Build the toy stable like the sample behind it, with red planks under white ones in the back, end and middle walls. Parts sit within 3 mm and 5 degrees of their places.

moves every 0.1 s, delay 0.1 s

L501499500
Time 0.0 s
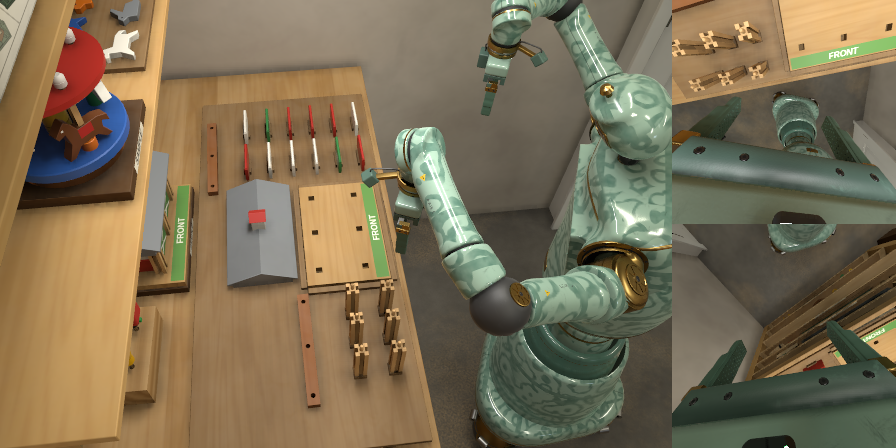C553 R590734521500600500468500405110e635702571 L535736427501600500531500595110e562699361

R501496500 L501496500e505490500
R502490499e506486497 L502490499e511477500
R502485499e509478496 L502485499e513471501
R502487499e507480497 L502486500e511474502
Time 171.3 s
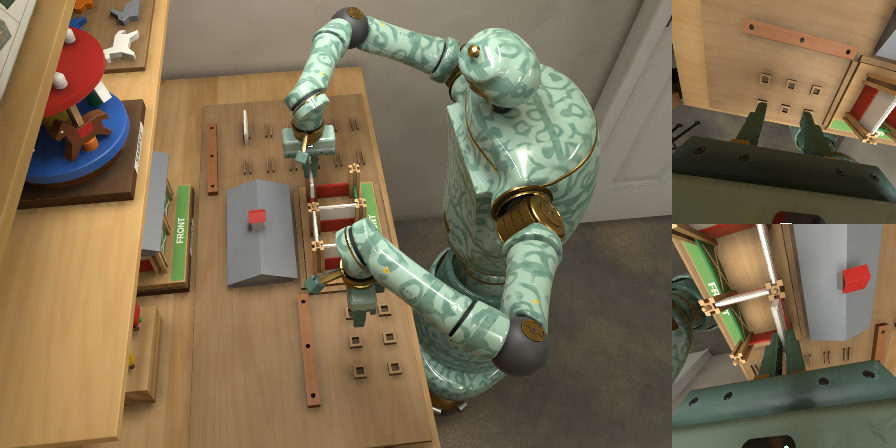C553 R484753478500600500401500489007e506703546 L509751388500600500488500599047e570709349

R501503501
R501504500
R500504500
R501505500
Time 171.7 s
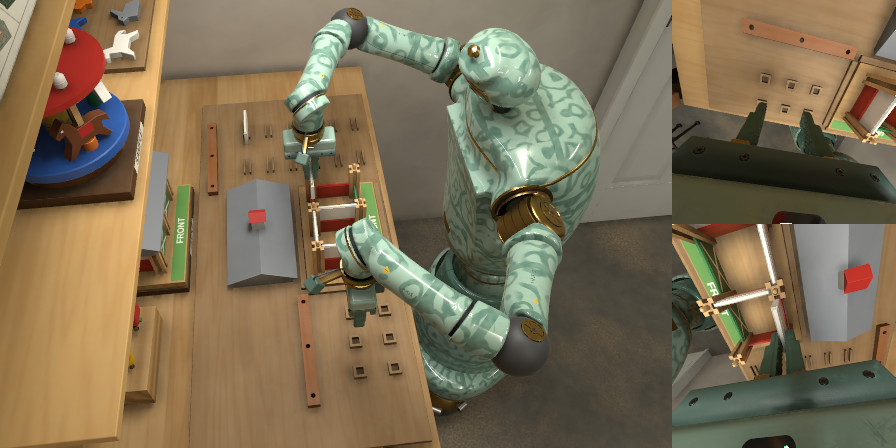C553 R484755478500600500401500489007e505704546 L509751388500600500488500599047e570709349

R501505500
R500505500
R500504500
R501504501
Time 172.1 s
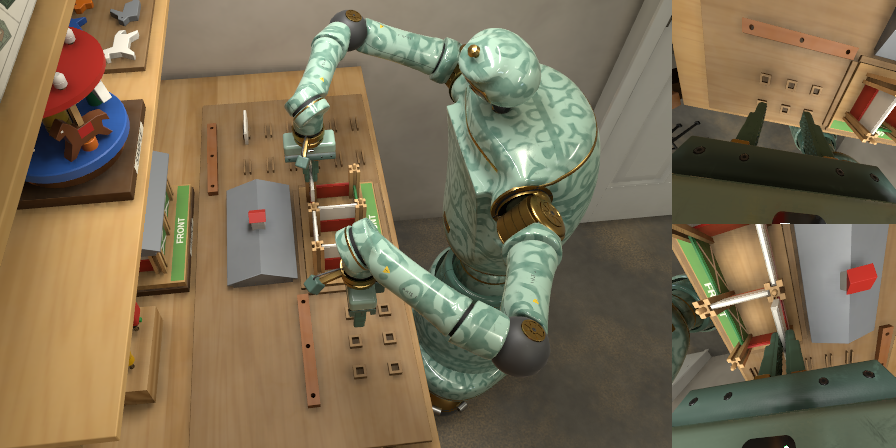C553 R484757478500600500401500489007e505705546 L509751388500600500488500599047e570709349

R501504501
R501505500
R501505500
R501505500
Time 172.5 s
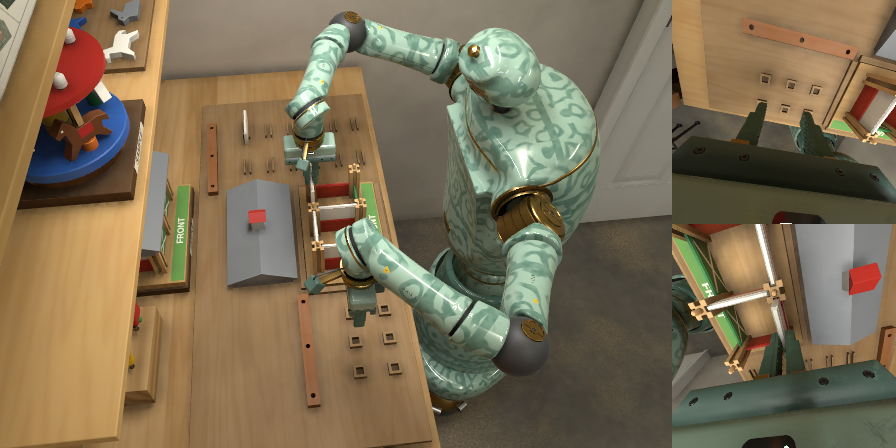C553 R484760478500600500401500489007e505706547 L509751388500600500488500599047e570709349

R500504500
R500503500
hold
hold
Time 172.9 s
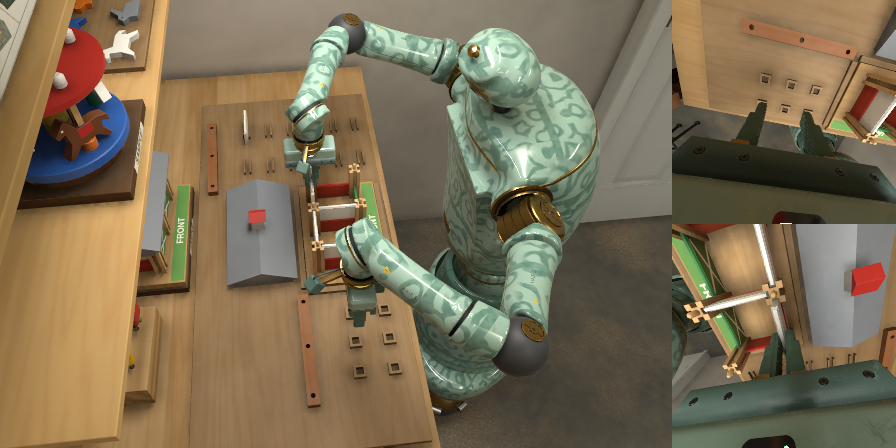C553 R484761478500600500401500489007e504707547 L509751388500600500488500599047e570709349

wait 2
R501508501
R501516501
R500520500
R500519500
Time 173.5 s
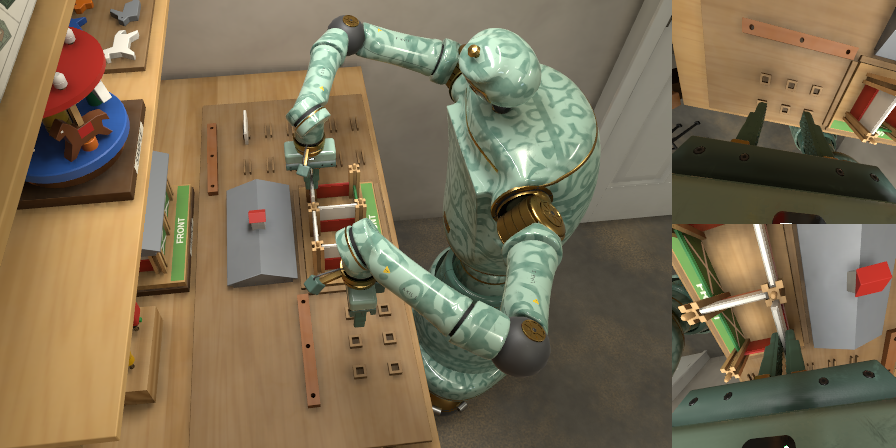C553 R484766478500600500401500489007e504710547 L509751388500600500488500599047e570709349

R501515500
R501510500
hold
R501501500
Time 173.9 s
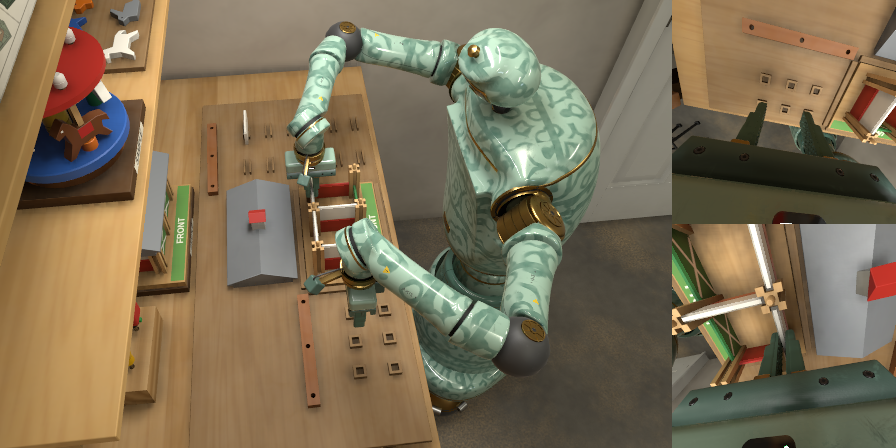C553 R484771478500600500401500489007e503713547 L509751388500600500488500599047e570709349

hold
hold
R500501501500500500523
hold
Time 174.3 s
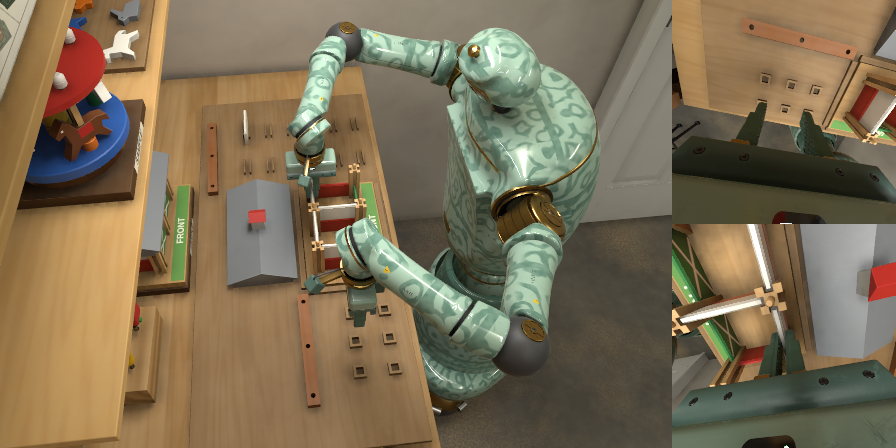C553 R484771478500600500401500489009e503713547 L509751388500600500488500599047e570709349

R501500500
hold
hold
R500499500
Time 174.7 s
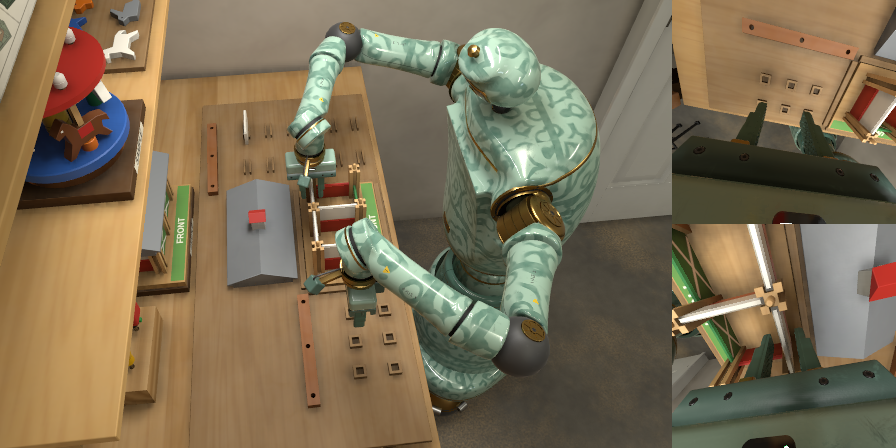C553 R484772478500600500401500489030e503713547 L509751388500600500488500599047e570709349

hold
hold
hold
R501487501
R499473503
